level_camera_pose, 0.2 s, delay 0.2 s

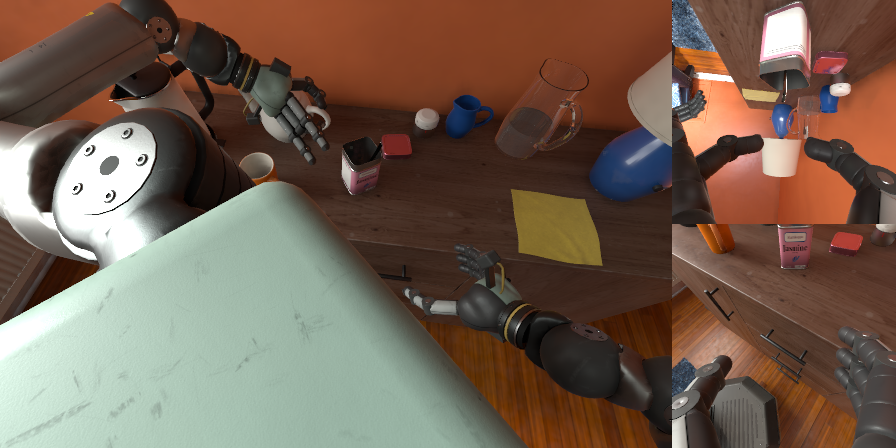R 184 527 186, -39 65 65, 86 0 51, 106, tips 0 -63 145, 23 61 147, 0 61 147, -23 61 147. L -23 424 480, 83 56 -3, 4 -1 100, 36, tips 0 28 129, 23 -101 131, 0 -26 131, -23 -100 131. Camera 634, 0 87 49, 100 0 0
R546632297461565565586500551106t500500500i500500500m500500500r500500500 L494606370583556497504499600036t500500500i500500500m500500500r500500500

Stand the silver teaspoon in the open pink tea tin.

R546632296461565565586500551107 L492605370582557497504499600036i500498498r500497497
